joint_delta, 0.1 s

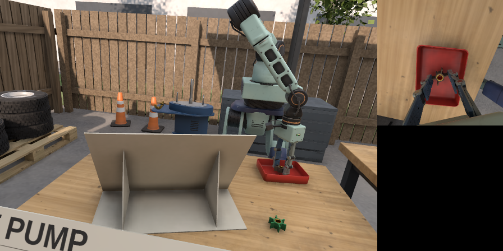R joints 31 66 45 127 -96 40 -32, 372 70 40, 0 1 -100, -86 -50 0, 46. Torso joints 388. Base. Camera 1276 -177 479, -93 -14 -33, -17 98 7

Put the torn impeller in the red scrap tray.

R495514490494480498512489 T501 B500500500
